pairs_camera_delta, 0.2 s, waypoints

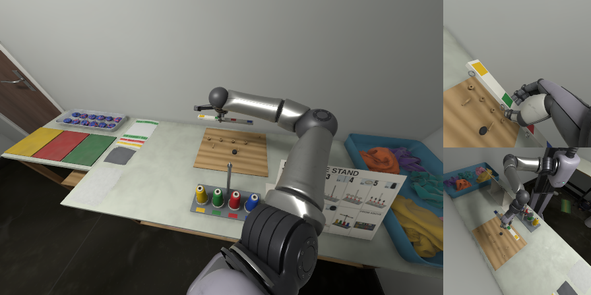R -4 -138 692, 1 59 80, 15 -80 59, 17, tips 13 25 105, 19 54 105, 5 55 105, -9 36 47. Base. Head -45 49. Camera 715, 0 -66 -75

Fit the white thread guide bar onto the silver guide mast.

position x=-48 y=-1 z=-43 rotation rx=+6.4 ry=+0.4 rz=-1.0 grip=-15 thumb thumb_x=+2 thumb_y=+19 thumb_z=-6 index index_x=-1 index_y=-11 index_z=-4 middle middle_x=+0 middle_y=-7 middle_z=-3 ring ring_x=+0 ring_y=+0 ring_z=+0 | base forward=+0 left=+0 turn_left=+0.0
